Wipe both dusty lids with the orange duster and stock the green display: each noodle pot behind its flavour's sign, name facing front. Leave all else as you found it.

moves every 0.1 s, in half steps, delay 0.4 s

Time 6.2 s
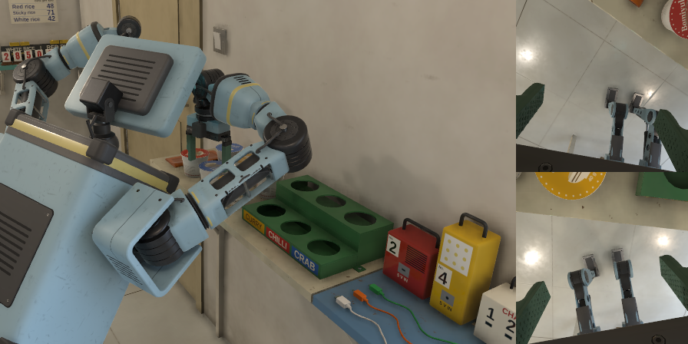C523 R472634581501600500578500437110e520598523 L409614656500600500578500438110e343594638

hold
R500496500e502506506 L500496500
R500484500e504514513 L499484498e499488498
R499472498e504512520 L499470498e499474496
R499460498e502502518 L499458498e500460494
R498450501e498492518 L499450498502500499500e502454493
R500446500e493486517 L500446500e504454492
R500452500e495480510 L500452500e504456492
R500460500502500499500e494478508 L500458500e502460493
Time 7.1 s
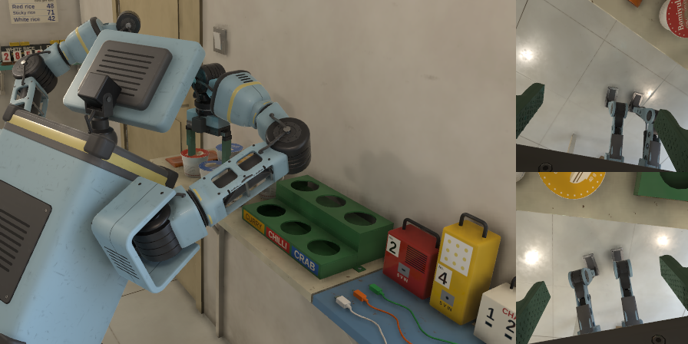C523 R472629580501600500578500437110e520600525 L409609656500600500578499438110e344591637

R500462500e496478506 L500460500e500460494
R500460500e494474506 L500458500e501460496
R500458500e494470506 L500458500e501458496
R500456500e492466503 L500458500e501458496
R500456500e493460498 L500456500e503456495
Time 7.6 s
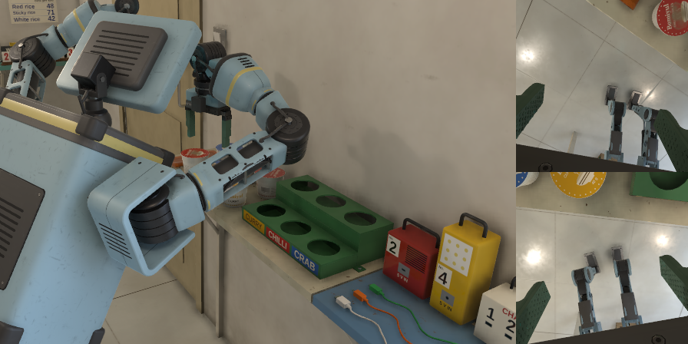C523 R472616580501600501578500437110e519596529 L409596656501600500578500438110e344579635

R500458500e492458496 L501458502e503458495
R500462500e494458496 L501460502e503460495
R501470502e496464495 L501472502e499464498
R501484502498500501500e499476496 L503486501498500501500e498474501
R501498502 L503500501
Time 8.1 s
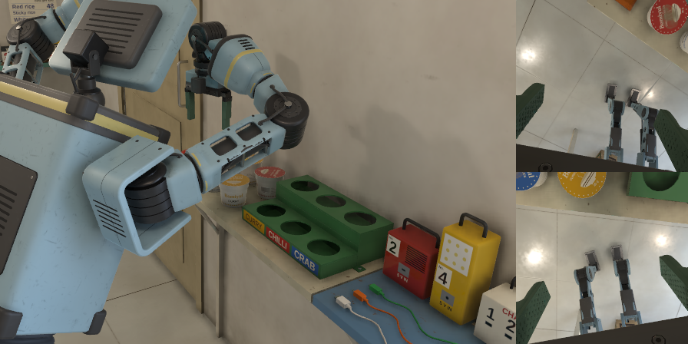C523 R472604580501600501578500437110e518587529 L409584656501600500578500438110e345567634

L501504502
hold
hold
R499498498
hold
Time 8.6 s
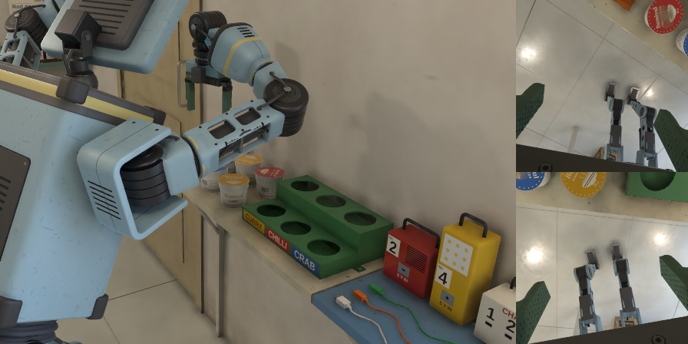C523 R472599581501600500578500438110e517579528 L409579656500600500578499438110e345559633

B502503498
B504508495
B506512491
B508516489
B511520486
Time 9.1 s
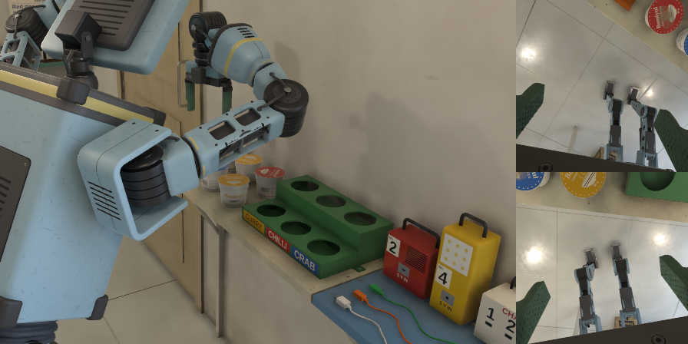C523 R472599581501600500578500437110e517580528 L409579656500600500578500438110e345559633

B513523484
B514526481
B516529479
B517532477
B519534476
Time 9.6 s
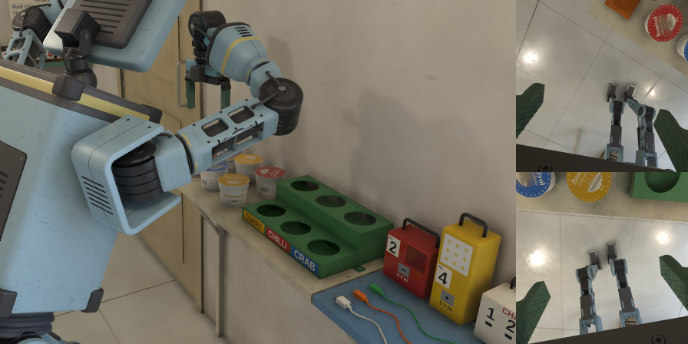C523 R472599586501600500575500434110e514580531 L412579664500600500576500435110e346559642

B519535475
B520537474
B520538474
B521537474
B521536474
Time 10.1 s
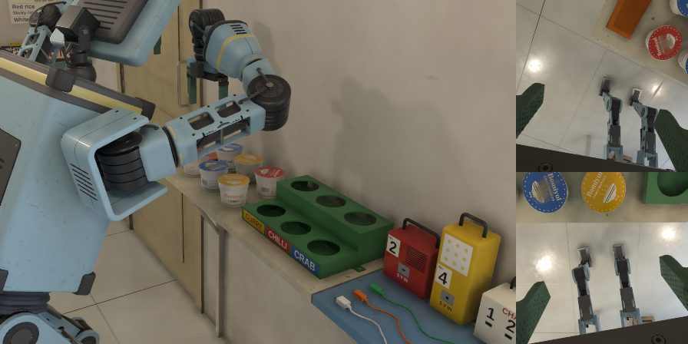C523 R471599597501600500570500428110e509580538 L417579680500600500570500428110e350559663

B520536474
B519535475
B518533477
B516531479
B515528480
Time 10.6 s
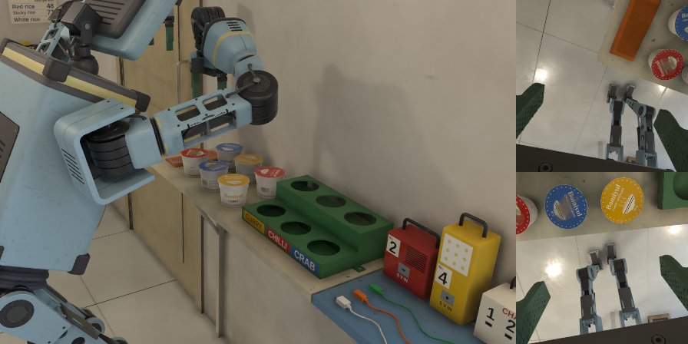C523 R471599610501600500562500422110e503580548 L426579698500600499562499422110e357559688

B514524482
B512521485
B509518487
B507514490
B505510493
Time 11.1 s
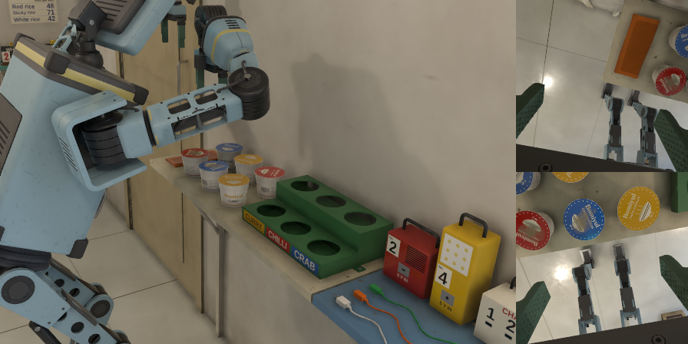C523 R471599621501600500556499417110e498580557 L434579711500600499556499417110e365559709

B503506496
hold
hold
hold
hold
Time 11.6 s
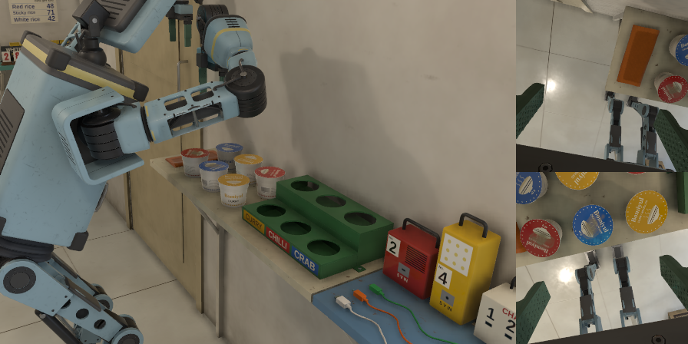C523 R472599626501600500552499415110e496580562 L439579719500600499552499415110e370559719

hold
R496514508496510508500e498494501 L504522492500500500497
R490530514491522516500e497492503 L509548482
R485544524489534525500e495486504 L514574474500500500497
R481554532489542531500e496488501 L518592466
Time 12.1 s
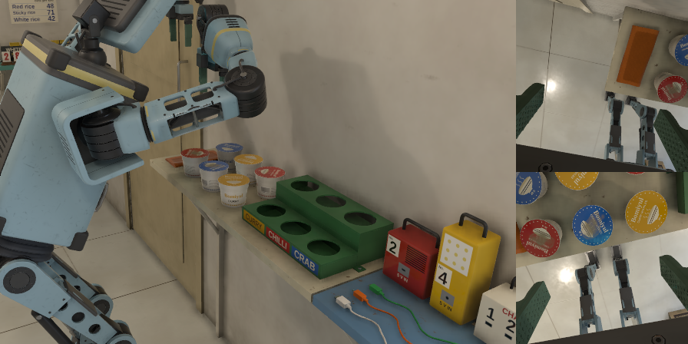C523 R472599626501600500552500415110e496580562 L439579719500600499552499415110e371559720

R482560535489546537500e503518509 L521604461500500500497
R481560538492548539500e510546511 L520604459
R480564541496548539500e511558502 L522606459500500500497
R480560541500548538497 L521604461
R479558543505548539500 L521602461500500500497
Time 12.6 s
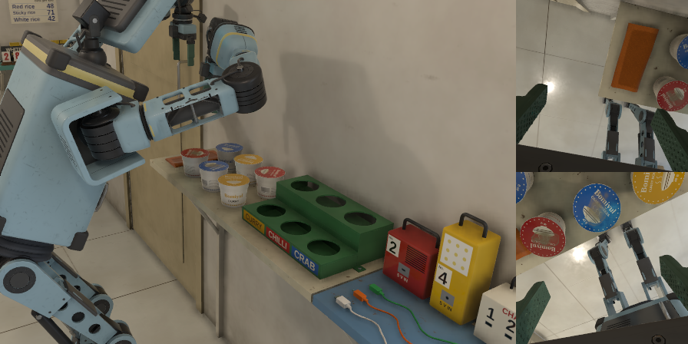C523 R469610632480598494526500404110e495577562 L442597712500600500552500415101e370565723

R480564547506548538500 L520604459e527532504
R477572556510546537500 L520606459499500498497e530530501
R474578560511542532500 L518604465
R473576558510532522500 L515608470500500500497
R475568551508520512500 L513608477
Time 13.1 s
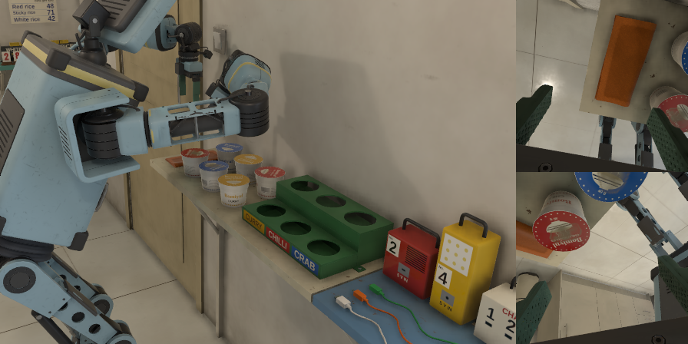C523 R463627644445583511481500402107e499592563 L448626701499600500552500415095e375574726

R479550537506508506500 L508598485499500498497e523538499
R486534522e493516517 L504582492
R493516511500500500500e495502510 L501562497500500500497
L502538499
L499522498500500500497
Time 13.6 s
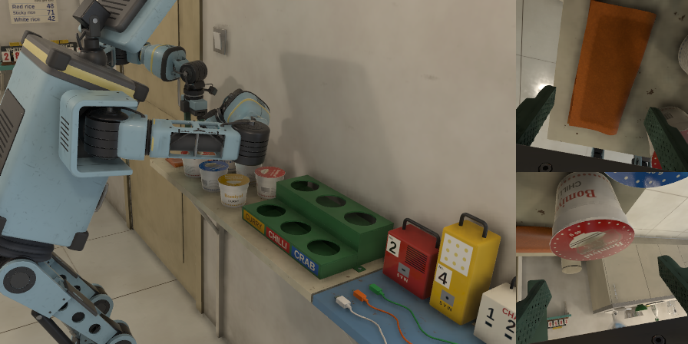C523 R457646658435568534453500412107e499611562 L452655693499600500552501415086e384585726

L500506500
L500500500500500500497
R500500500
L500498500500500500497
hold
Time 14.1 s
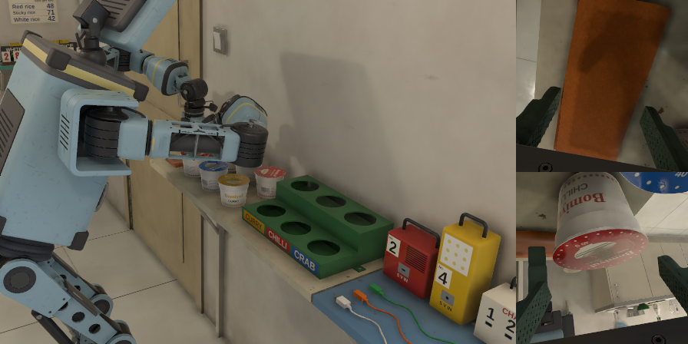C523 R456649661435567535453500412107e498614565 L453667692500600500552500415080e387590725

L500500500500500500497
hold
L500500500500500500497
hold
L501500502500500500497
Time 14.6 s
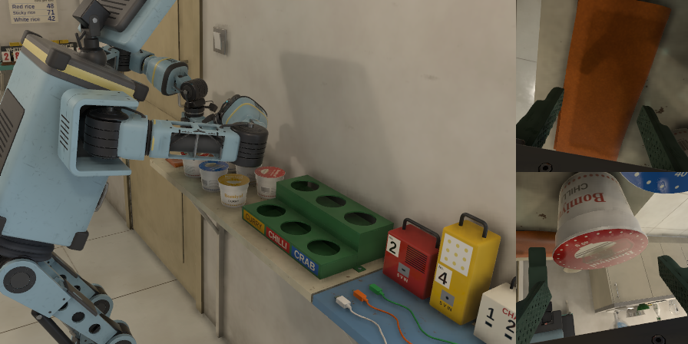C523 R456649661435567535453500412107e498614565 L453667692500600500552500415071e387591725

hold
L500500500500500500497
hold
L500500500500500500497
hold
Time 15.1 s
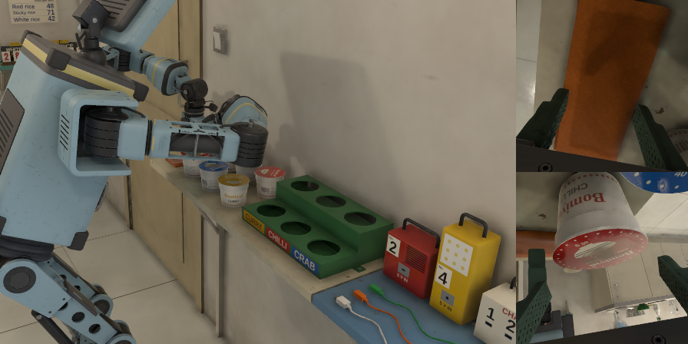C523 R456649661435567535453500412107e498614565 L453667692500600500552500415065e387591725

L500500500500500500497
hold
L500500500500500500497
L498504501500498500494
L497514499
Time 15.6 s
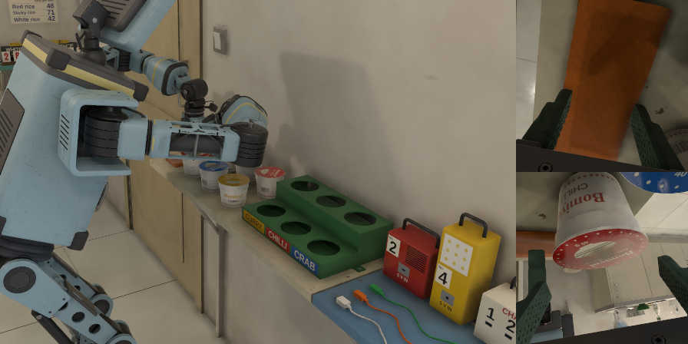C523 R456649661435567535453500412107e498614565 L453667692500600500552500415056e387591725

L499522498
L499522498
L500518500
L500512500
L500506500
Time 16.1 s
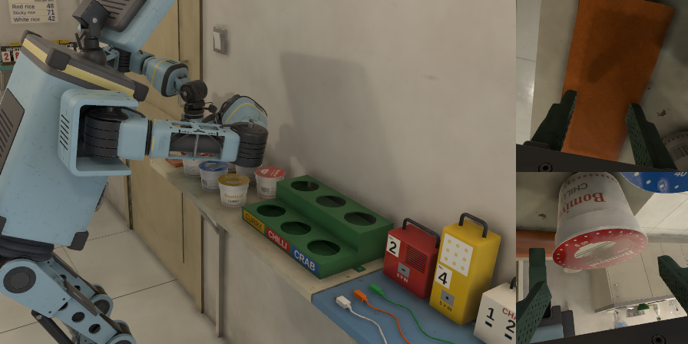C523 R456649661435567535453500412107e498614565 L452669692500600500553500415050e387591726

hold
L500502500
hold
hold
hold
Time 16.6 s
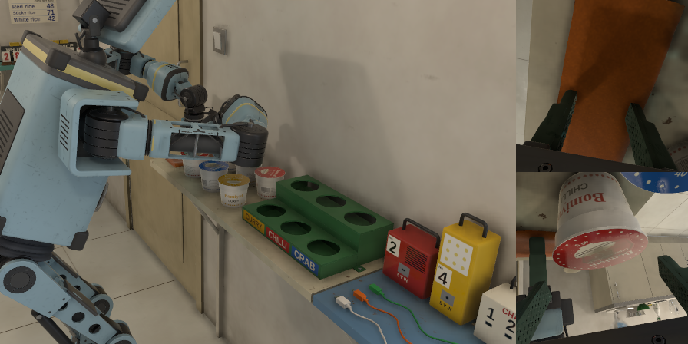C523 R456649661435567535453500412107e498614565 L452673692500600500553500415050e387593725

hold
L500506500
L500508500
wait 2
L500506500500500500490
L500506500500500500490
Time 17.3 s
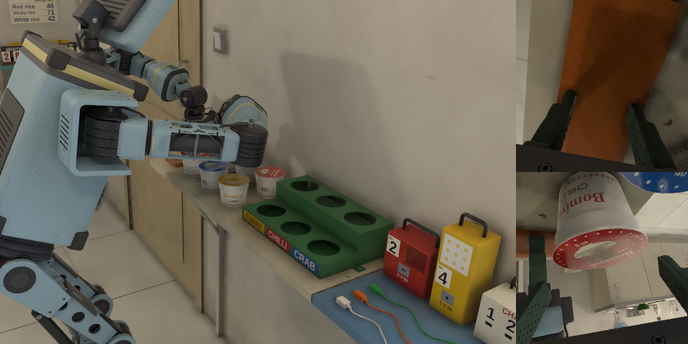C523 R456649661435567535453500412107e498614565 L452673692500600500553500415050e387594725

L500506500500500500490
L498506501500500500490
L498506501498500501490
L498506501499500503490
L500508500501500502490
L500506500500500500490
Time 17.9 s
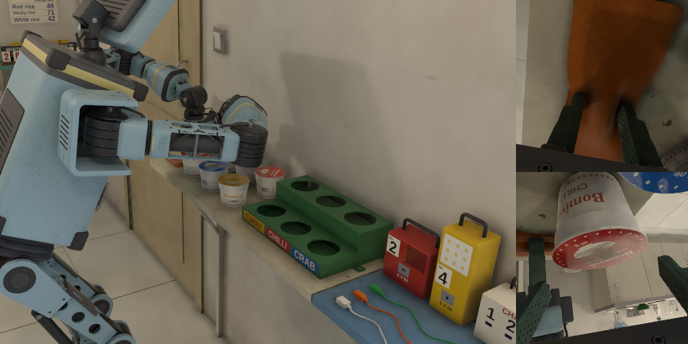C523 R456649661435567535453500412107e498614565 L453673692500600500553500415032e387594725

L498506501500500500493
L498508501500500500494
hold
L498506501
hold
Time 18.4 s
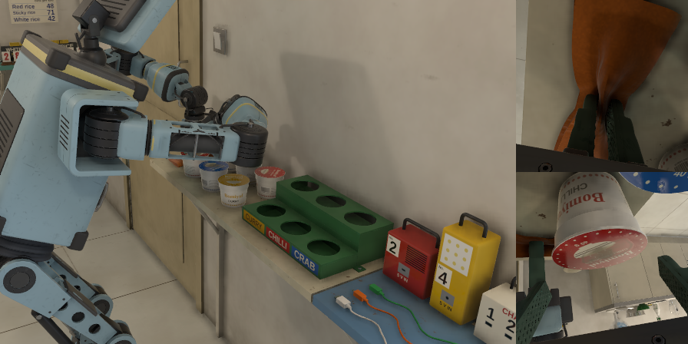C523 R456649661435567535453500412107e498614565 L453673692500600500553500415012e387594725

hold
R499516498500500500497 L498480501502504499500
R499532496 L499450503503512495500
R499536496 L503422503506530485500
R499528498 L506412500509546478500
R499516498 L506414500510554473500
L508422499509556472500e449472511
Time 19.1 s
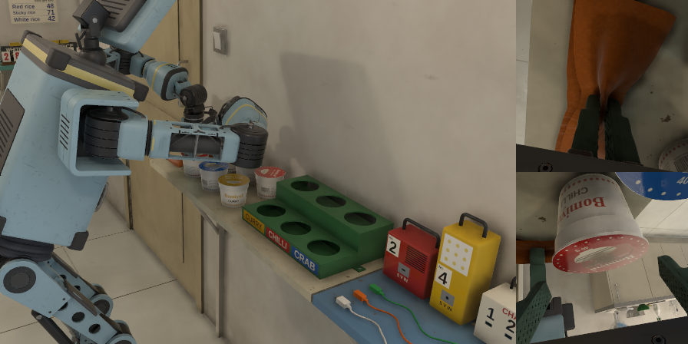C523 R455651660435567535453500412107e498614564 L452670692501600501551500414008e387593726

R500500500500502500497 L508430491505556471500e447480512
L505438477501556470500
R500498500500500500497 L499456446497552473500
R498504501 L492486414497542478500
R500500500500500500497 L495514396497528486500
